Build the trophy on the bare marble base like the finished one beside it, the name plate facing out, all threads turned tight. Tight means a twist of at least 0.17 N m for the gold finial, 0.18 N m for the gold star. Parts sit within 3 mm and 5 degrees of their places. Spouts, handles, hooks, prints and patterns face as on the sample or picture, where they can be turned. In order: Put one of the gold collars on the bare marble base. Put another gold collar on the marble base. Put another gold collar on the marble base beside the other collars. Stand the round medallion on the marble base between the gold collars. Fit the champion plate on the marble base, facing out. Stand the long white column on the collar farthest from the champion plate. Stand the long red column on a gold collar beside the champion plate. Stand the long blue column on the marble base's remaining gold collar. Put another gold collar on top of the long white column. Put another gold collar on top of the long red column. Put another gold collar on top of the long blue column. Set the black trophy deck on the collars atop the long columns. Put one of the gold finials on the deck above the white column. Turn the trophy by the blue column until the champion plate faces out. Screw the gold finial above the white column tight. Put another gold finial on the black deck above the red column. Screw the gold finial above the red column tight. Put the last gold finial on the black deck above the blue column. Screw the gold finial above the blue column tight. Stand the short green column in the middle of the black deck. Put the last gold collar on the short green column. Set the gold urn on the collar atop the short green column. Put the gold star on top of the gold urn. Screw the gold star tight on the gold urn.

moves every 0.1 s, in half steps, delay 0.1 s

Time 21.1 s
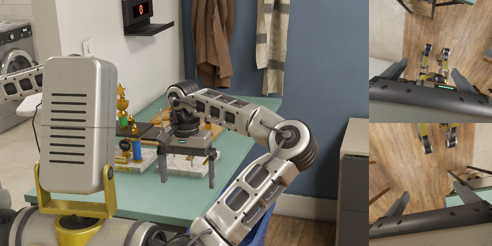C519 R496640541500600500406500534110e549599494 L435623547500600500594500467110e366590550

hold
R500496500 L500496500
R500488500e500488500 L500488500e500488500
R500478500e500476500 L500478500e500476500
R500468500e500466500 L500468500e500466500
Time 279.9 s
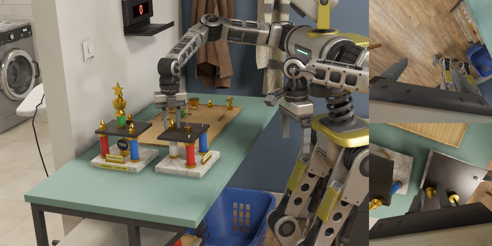C519 R482662698500600500599500514032e520585755 L570641596500600500473500596110e637596571

R500500500500408500500
R500500500500392500500
R500500500500390500500
R500500500500390500500
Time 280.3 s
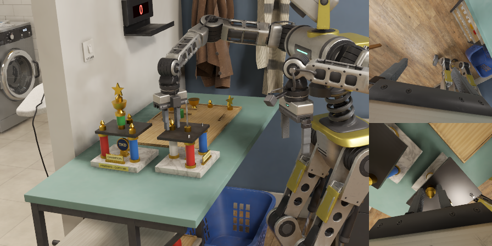C519 R482662697500600500578500563032e520587755 L570641596500600500473500596110e637596571

R500500500500390500500
R500500500500390500500
R500500500500390500500e500502502
R500500500500390500500
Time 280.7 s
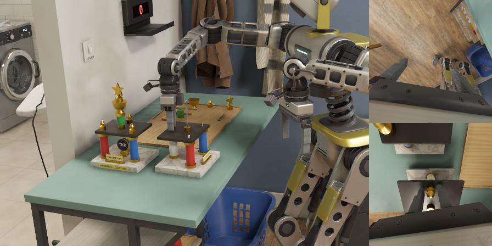C519 R481662697500600500507500600032e519589756 L570641596500600500473500596110e637596571

R500500500500396500500
R500500500500436500500
R500500500500476500500
hold
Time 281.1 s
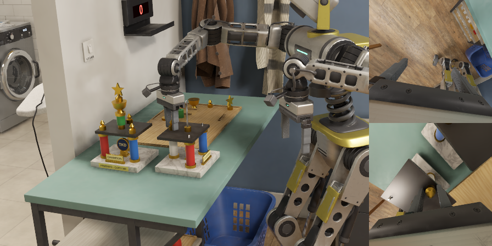C519 R481662698500600500442500582032e519590757 L570641596500600500473500596110e637596571

R500500500500500500468
R500500500
hold
hold
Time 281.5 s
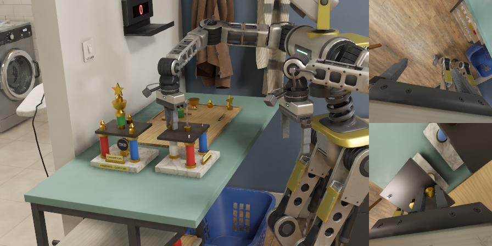C519 R482662698500600500440500580023e519590757 L570641596500600500473500596110e636596571

R500500500500508500500
R500500500500548500500
R500500500500588500500
R500500500500608500500
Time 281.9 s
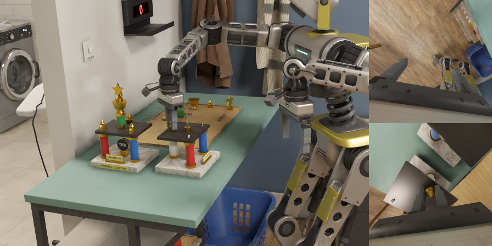C519 R482662698500600500461500592024e519590757 L570641596500600500473500596110e636596571

R500500500500612500500
R500500500500612500500e501488496
R500500500500612500500
R500500500500612500500
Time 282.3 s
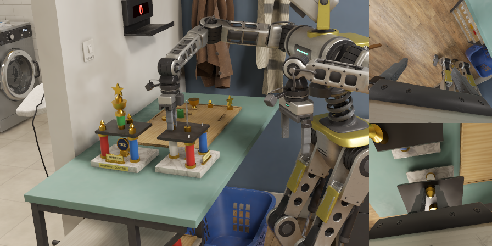C519 R482662698500600500540500592024e519588756 L570641596500600500473500596110e636596571

R500500500500610500500
R500500500500600500500
R500500500500586500500
R500500500500562500500e503486495
